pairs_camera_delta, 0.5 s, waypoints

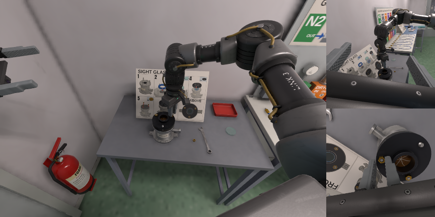R 46 21 683, 0 73 68, -70 49 -52, 18. L -340 -109 350, 94 -26 22, 33 85 -41, 110. Base. Camera 635, 0 -73 -68

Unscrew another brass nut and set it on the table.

R: position x=-2 y=+10 z=+9 rotation rx=-0.1 ry=+19.6 rz=+18.2 | L: position x=+0 y=+0 z=+0 | base forward=+0 left=+0 turn_left=+0.0
